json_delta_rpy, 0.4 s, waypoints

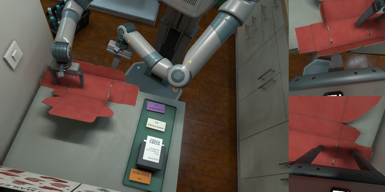R 615 -309 866, 9 4 -100, 42 -91 0, 128. L 417 -160 900, 33 -5 -94, 27 -95 14, 0. Base. Camera 960 188 1909, -44 -10 -89, -51 85 15

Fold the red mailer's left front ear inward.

{"right": {"position": {"x": -4.8, "y": -1.1, "z": -15.3}, "rotation": {"roll": -0.2, "pitch": 0.6, "yaw": 0.4}}, "left": {"position": {"x": 7.3, "y": 59.8, "z": -8.4}, "rotation": {"roll": 0.7, "pitch": 2.4, "yaw": -8.9}}, "base": {"forward": 0.1, "left": -0.9, "turn_left": 0.0}}
